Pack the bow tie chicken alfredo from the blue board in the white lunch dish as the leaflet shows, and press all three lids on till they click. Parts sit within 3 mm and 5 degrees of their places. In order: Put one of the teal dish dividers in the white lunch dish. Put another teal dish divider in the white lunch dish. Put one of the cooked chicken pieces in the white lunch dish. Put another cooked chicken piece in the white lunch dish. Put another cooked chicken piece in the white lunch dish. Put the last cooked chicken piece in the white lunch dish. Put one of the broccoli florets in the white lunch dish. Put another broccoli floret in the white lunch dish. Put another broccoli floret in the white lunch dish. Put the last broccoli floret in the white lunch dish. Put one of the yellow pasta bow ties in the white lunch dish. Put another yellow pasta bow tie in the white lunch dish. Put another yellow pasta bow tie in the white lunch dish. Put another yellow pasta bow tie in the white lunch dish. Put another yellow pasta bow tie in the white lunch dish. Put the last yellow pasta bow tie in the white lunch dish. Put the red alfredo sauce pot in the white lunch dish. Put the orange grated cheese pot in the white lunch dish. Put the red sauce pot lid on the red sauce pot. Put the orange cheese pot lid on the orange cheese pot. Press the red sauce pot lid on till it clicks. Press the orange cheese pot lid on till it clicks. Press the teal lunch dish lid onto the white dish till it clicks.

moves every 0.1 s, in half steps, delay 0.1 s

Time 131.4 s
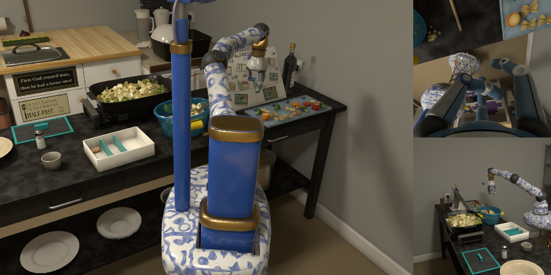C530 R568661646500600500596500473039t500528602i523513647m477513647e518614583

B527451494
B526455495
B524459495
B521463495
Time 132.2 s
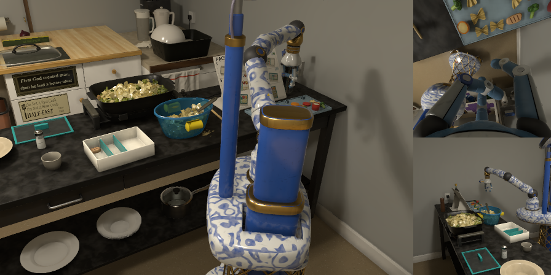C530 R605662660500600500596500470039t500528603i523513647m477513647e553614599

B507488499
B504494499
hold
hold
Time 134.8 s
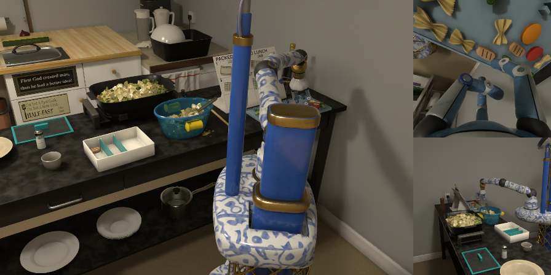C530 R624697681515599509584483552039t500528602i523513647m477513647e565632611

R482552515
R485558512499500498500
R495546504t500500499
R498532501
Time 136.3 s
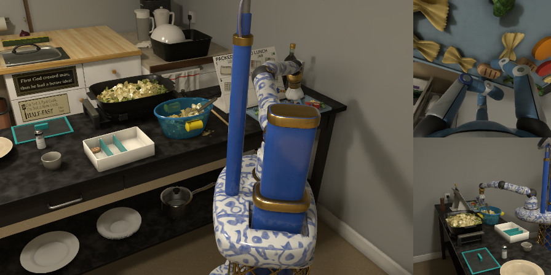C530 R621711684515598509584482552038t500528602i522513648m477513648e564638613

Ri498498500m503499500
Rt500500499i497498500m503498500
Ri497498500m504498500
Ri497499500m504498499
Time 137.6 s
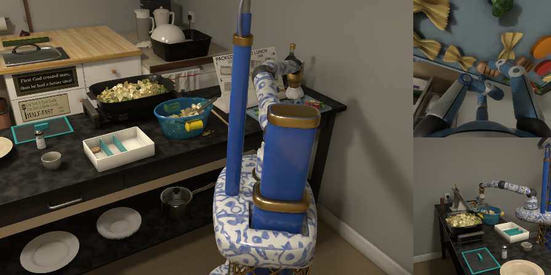C530 R621706683515598509584482551029t500528602i517510648m484510648e563634612

R461408476500520500500e461458481
R461426476500520500500
R478464487498512501500t500500499
hold
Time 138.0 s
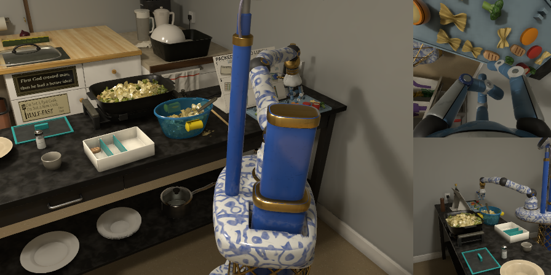C530 R614689679516598508589482541028t500528603i516510648m484510647e556627608

hold
R499500498t500500501
hold
hold
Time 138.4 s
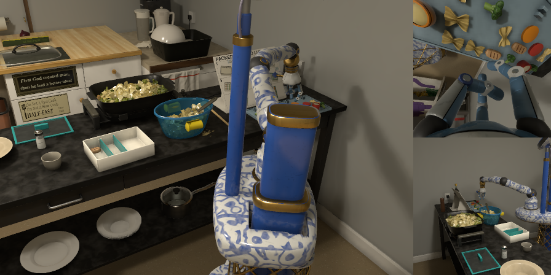C530 R614689679516598507590482540028t500529602i516510648m484510647e556627608

R521500492498500507500
R542500482494500513500
R558498478492500518500
R556498479493500520500
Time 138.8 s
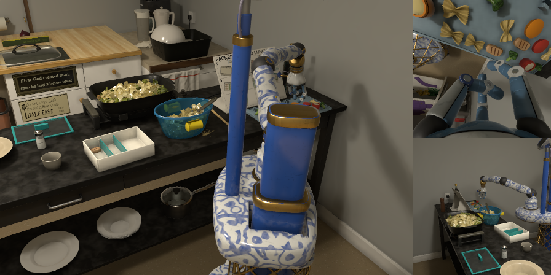C530 R621689676508600503591491541028t500529603i516510648m484510647e566627609

R544500481494500517500
R531500486495500510500
R515500494
R506500498501500502500
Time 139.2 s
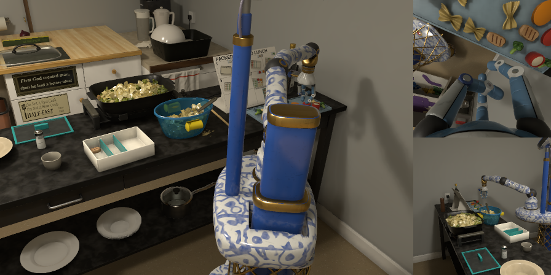C530 R628689673500600500591500541028t500528603i516510648m484510647e576629609

hold
hold
hold
Ri507503499m493503499
hold
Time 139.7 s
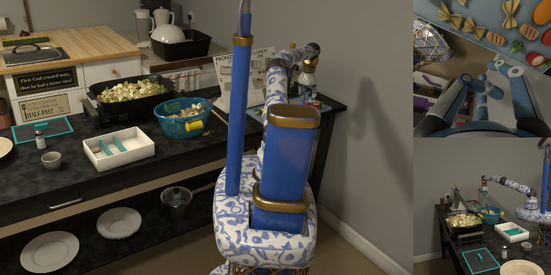C530 R628689673500600500591500541030t500529603i517511647m483510647e577629609

hold
Rm497502500
hold
hold
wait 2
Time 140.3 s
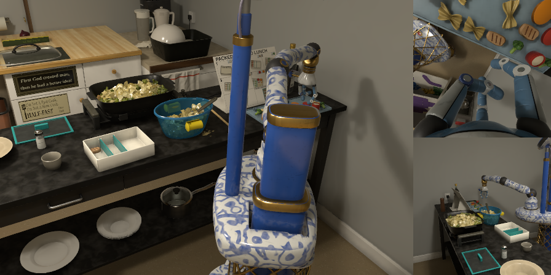C530 R628689673500600500591500541038t500529603i523513647m477513647e577629609

hold
R491520522504492488500
R486538544509484478500
R483540547511484477500
R489530534511488483500
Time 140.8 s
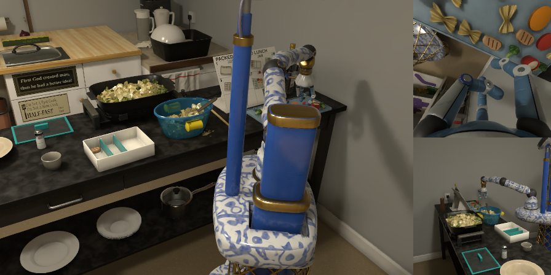C530 R626695680511599505587488548039t500529603i523513647m477513647e571632611

R494516519507492491500
hold
hold
hold
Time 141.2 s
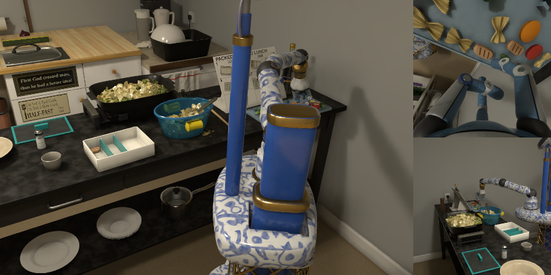C530 R625697682515599509585483550039t500529603i523513647m477513647e568632611

hold
R488526509t500500499e488522507
R478552515e483534511
R480558514499500498500
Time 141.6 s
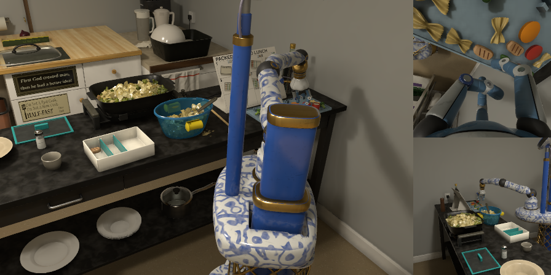C530 R624701683515599509585483550039t500529602i523513647m477513647e566636612

R491546505t500500501
R498532501t500500501
R498522501
R499512498
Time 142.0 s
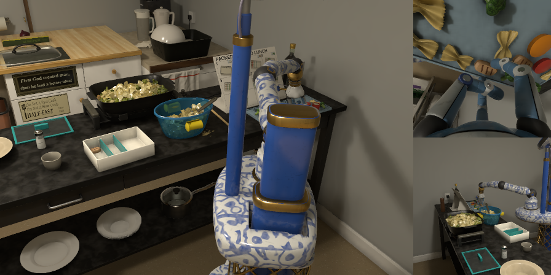C530 R622710685515598508585483550039t500529603i523513647m477513647e565639613

R500504500t500500499
hold
hold
Rt500500501
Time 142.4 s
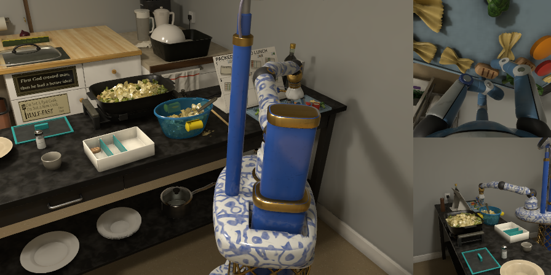C530 R622711685515598509585483550039t500529602i523513647m477513647e565640613

Rt500500501
hold
hold
Rt500500499i498499501m502499501
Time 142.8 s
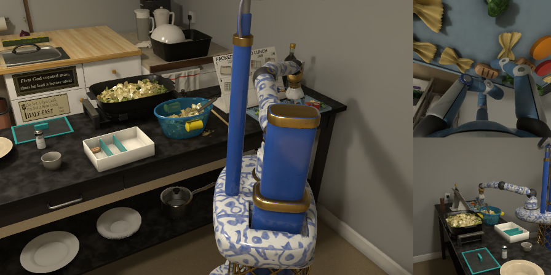C530 R622711685515598509585482550037t500529602i522513647m478513647e565640613

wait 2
Ri498499501m502498501
Rt500500501i498499501m502498500
Ri497499500m503498500
Ri496498499m504498499
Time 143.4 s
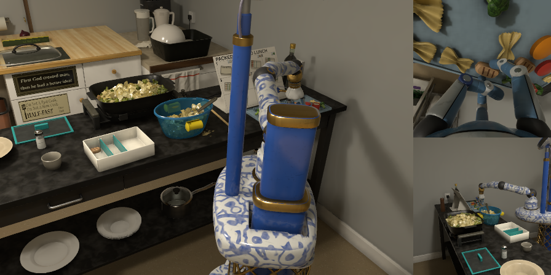C530 R622711685515598509585482550035t500529603i521512648m480511648e565639613

Rt500500499i496498499
Ri496498499m504499499
hold
Rt500500501
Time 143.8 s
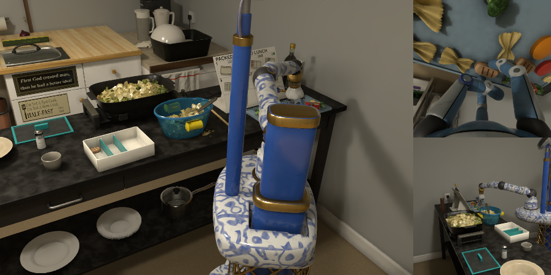C530 R622711685515598509585482550033t500529602i520511648m481511648e565639613

hold
R499494498
R497468499
R492438496500494500500
R482420492500476500500t500500499
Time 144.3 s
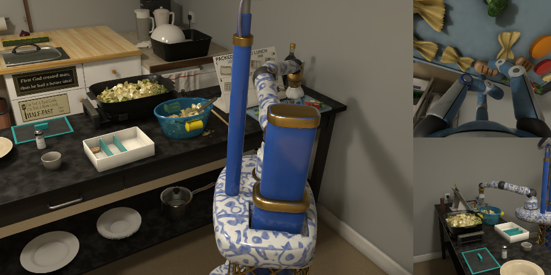C530 R621706685515598509584482551030t500529603i517510648m483510647e565636612

R471416485500456500500
R469436486498454501500
R482468492498474501500
hold
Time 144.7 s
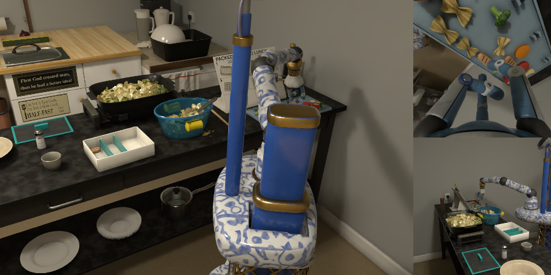C530 R616691682512598513567482572029t500529602i517510647m484510647e561625608

hold
R518498487495500504500
R535498474491500510500
R548500467487500516500
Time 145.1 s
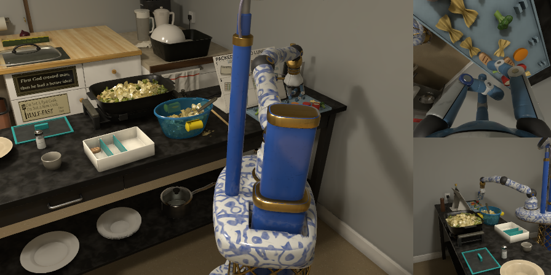C530 R618691680511599510567485573029t500529602i517510647m484510647e565625608

R546500468485500516500
R540500474488500513500
R525500482492500507500t500500501
R514500491
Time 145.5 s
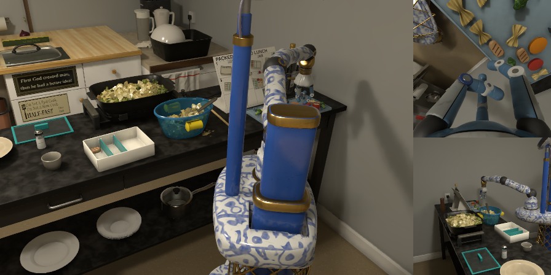C530 R627691674501600501568498573029t500529602i517510647m484510647e576628609

hold
hold
hold
hold
Ri508505499m492504499
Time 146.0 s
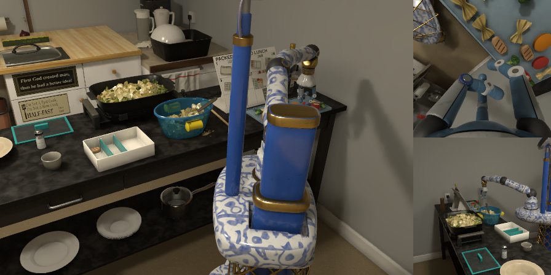C530 R627691673500600500568500573029t500529603i517510647m484510647e577628609

hold
hold
Rm496502500
hold
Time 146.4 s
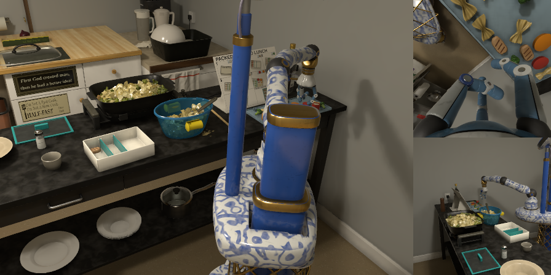C530 R627691673500600500568499573041t500529603i525514646m476514646e577628609

hold
hold
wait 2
R482488492498514501500
R461478482498528501500
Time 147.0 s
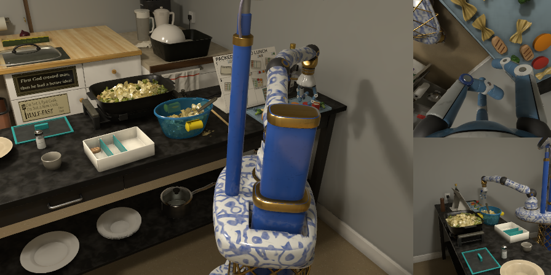C530 R626691673500600500571500571041t500529603i525515646m475514646e576627609

R449470478500538500500
R449470478500540500500e441472486
R458476484500532500500
R471484490498520501500
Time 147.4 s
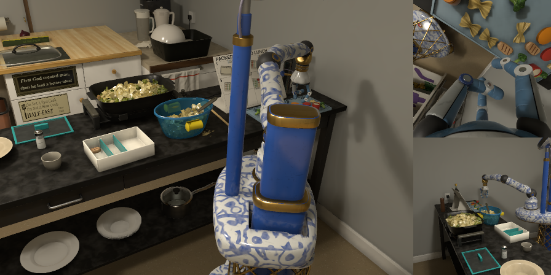C530 R616685669500600501587500550041t500529603i525515646m475514646e564621606

R485492495498510501500
hold
hold
hold
hold
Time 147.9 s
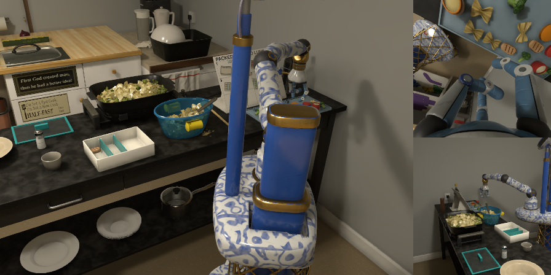C530 R614684668500600500589500546041t500529603i525515646m475514646e563620605

B502496504
B508487514
B515476525
B518473529
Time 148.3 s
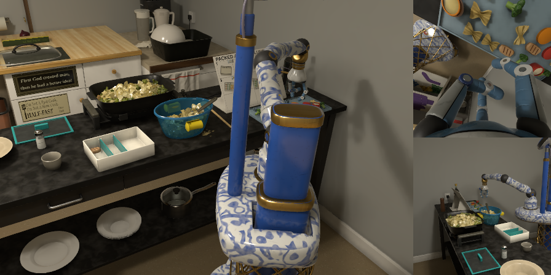C530 R614684672500600500587500550041t500529603i525515646m475514646e565620608

R502500499 B514478523
hold
hold
hold
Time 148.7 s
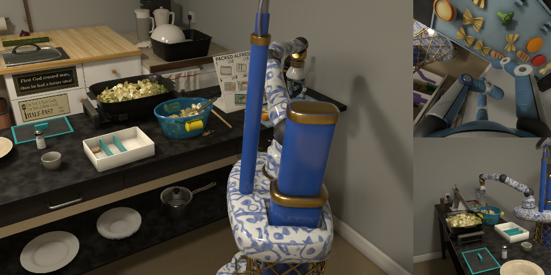C530 R613684677500600500585500553041t500529603i525515646m475514646e567620610

hold
hold
hold
hold
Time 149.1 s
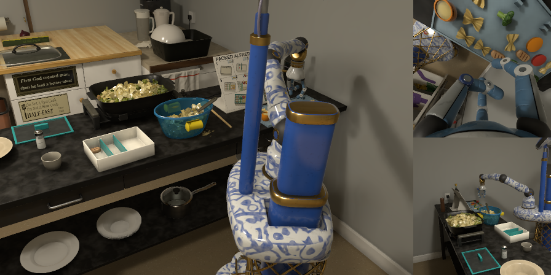C530 R614684677500600500585500553041t500529603i525515646m475514646e567620610

R514518506
R529538515500502500500
R539552520500504500500
R539552520
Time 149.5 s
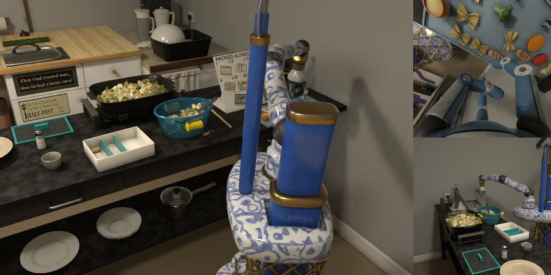C530 R619691680500600499586501552041t500529603i525515646m475514646e572625613

R533540513502502499500
R524528510502502499500
R510514505
hold
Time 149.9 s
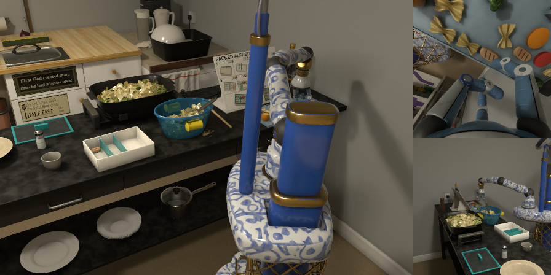C530 R624697682500600500586500551041t500529603i525515646m475514646e576630616

hold
hold
hold
hold
hold
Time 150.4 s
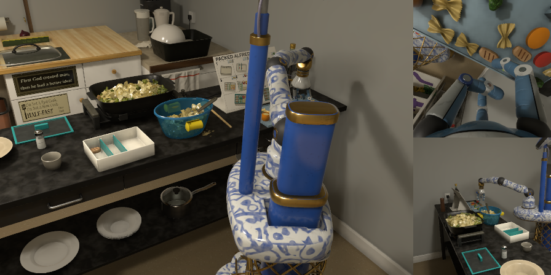C530 R624697682500600500586500551041t500529603i525515646m475514646e576629616

hold
hold
hold
hold
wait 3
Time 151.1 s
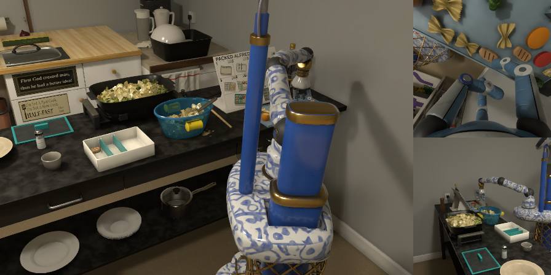C530 R624697682500600500586500551041t500529603i525515646m475514646e576629616

hold
hold
hold
hold
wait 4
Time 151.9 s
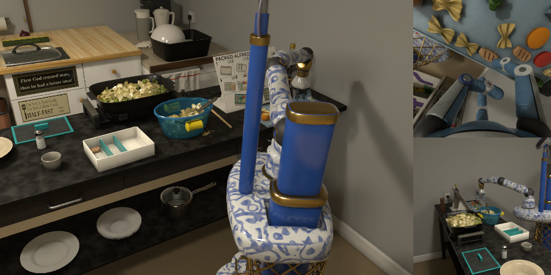C530 R624697682500600500586500551041t500529603i525515646m475514646e576629616

hold
hold
hold
hold
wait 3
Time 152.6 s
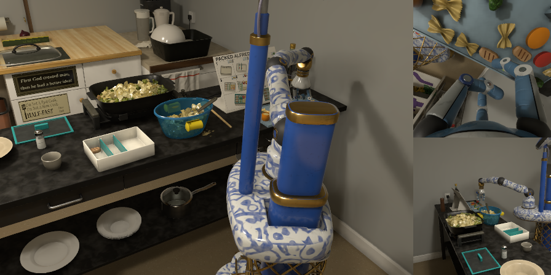C530 R624697682500600500586500551041t500529603i525515646m475514646e576629616

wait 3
R489524505
R481548512
R482558511
R491550505t500500499e488526510
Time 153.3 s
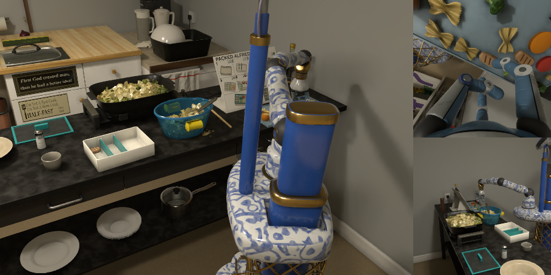C530 R621704684500600500586500551041t500529603i525515646m475514646e575633617

R496536501
R498522501
R498514501
R500510500
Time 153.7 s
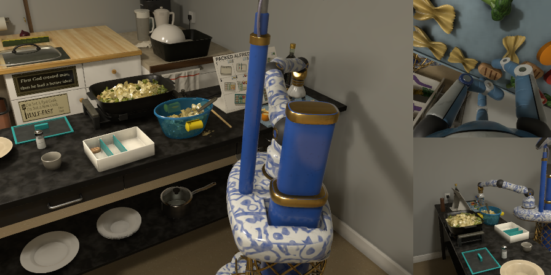C530 R620711684500600500586500551041t500529602i525515646m475514646e574636618

R500506500
hold
Ri500500501
hold
Ri499499501
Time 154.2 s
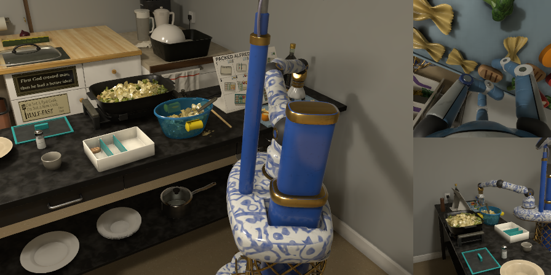C530 R620712684500600500586500551041t500529602i525514647m475514646e573636618

R500502500
Rt500500501
hold
hold
R499494498t500500499
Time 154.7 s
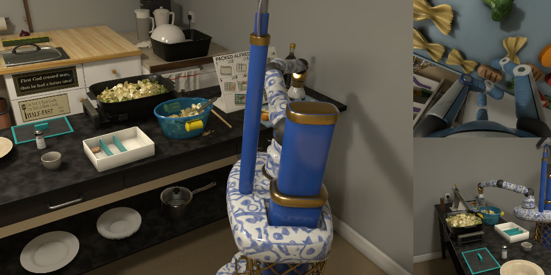C530 R620712684500600501586500551041t500529603i524514647m475514646e573636618

R499488498
R500490500
Rt500500501
hold
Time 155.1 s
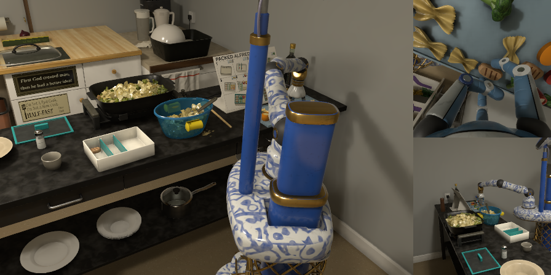C530 R620710684500600500586500551041t500529602i524514647m475514646e574635618

hold
R500498500i498499501m502499501
Rt500499499
hold
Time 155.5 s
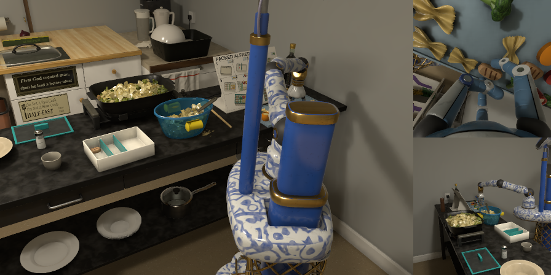C530 R620710684500600500586500551038t500528602i523513648m477514647e574635618

Rt500500499i497498500m502499501
Rt500500501i497498500m502499501
Rt500500501i496498500m502499501
Ri496498499m503498500
Ri496498499m503498500
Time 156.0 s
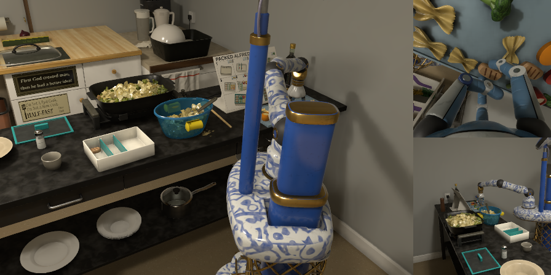C530 R620710684500600500586500551034t500528603i519511648m479513648e574635618

Rt500500499i495498498m504498499
Rm504498499
hold
Ri497499499
R500494500
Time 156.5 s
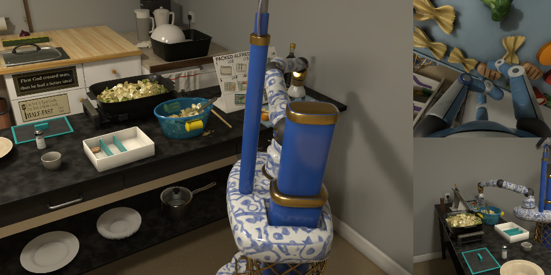C530 R620710684500600500586500551032t500528602i518509647m479511649e574635618

R498468499500498500500t500500501
R493440496500494500500
R480422489500476500500t500500499
R468420484500458500500
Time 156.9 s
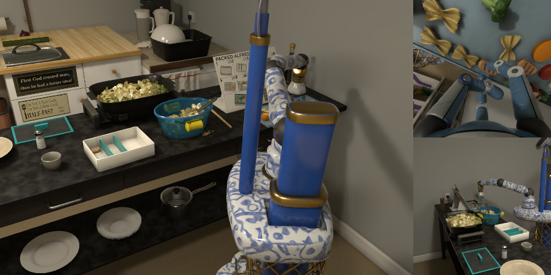C530 R619702683500600500584500554028t500528603i515509647m482510648e572629616

R468436484498456501500t500500499e477462479
R483470490498476501500t500500501
R495494497
hold
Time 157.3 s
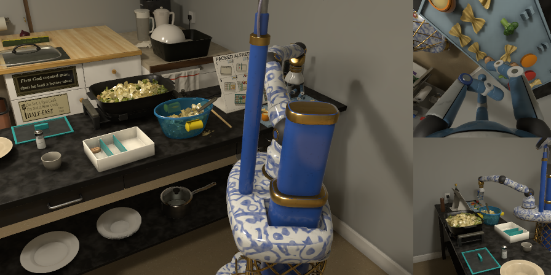C530 R614691681500600500569500572028t500528602i515509647m482510648e569624613

R500500500500500500500
R517500501
R542500502
R561500503
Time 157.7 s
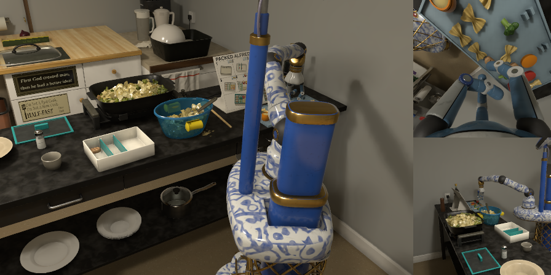C530 R616691681500600500569500572028t500528602i515509647m482510648e572625613

R568500505
R557500504
R542500502
R523500502
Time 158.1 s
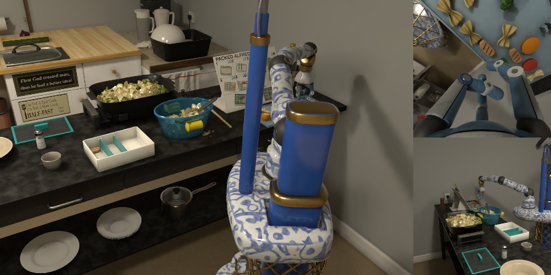C530 R629691682500600500569500572028t500528602i515509647m482510648e583628615

hold
hold
R500498500
hold
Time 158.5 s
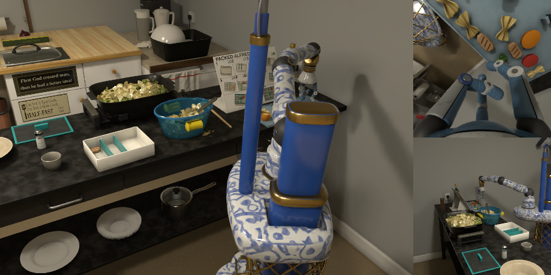C530 R631691682500600500569500572028t500528602i515509647m482510648e584629615

hold
hold
Ri508505500m495503499
hold
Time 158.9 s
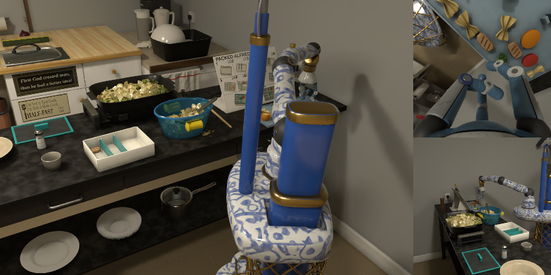C530 R631691682500600500569500572029t500528603i516509647m482510647e584629615

Ri507504500m495503499
hold
hold
hold
hold
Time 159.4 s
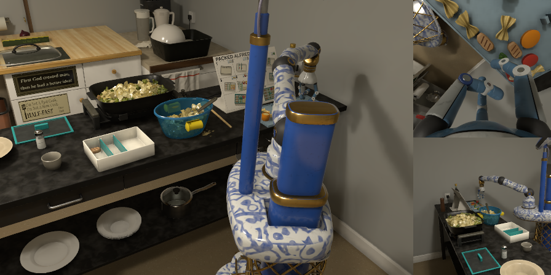C530 R631691682500600500569500572038t500528602i523513647m477513646e584629615

hold
hold
R486514502500518500500
R472528504500534500500
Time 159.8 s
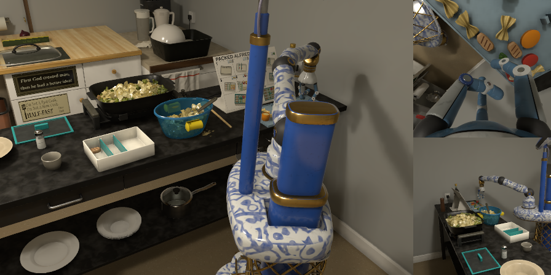C530 R631691682500600500570500571038t500528602i523513647m477513646e583629615

R470530504500536500500
R478524504500528500500
R490512501500516500500
R496504501
